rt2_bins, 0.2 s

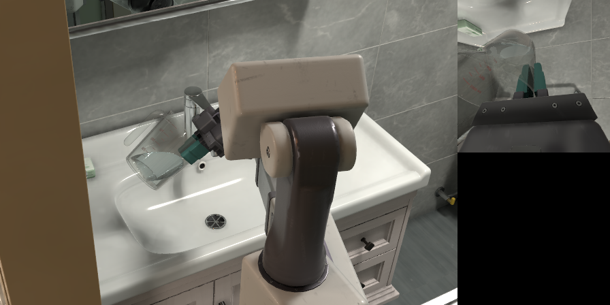R 641 -50 214, 9 79 -60, -100 8 -4, 7. Camera -415 465 1142, 68 -40 -62, -48 -88 3

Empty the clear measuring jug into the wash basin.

0 131 136 133 134 128 130 255
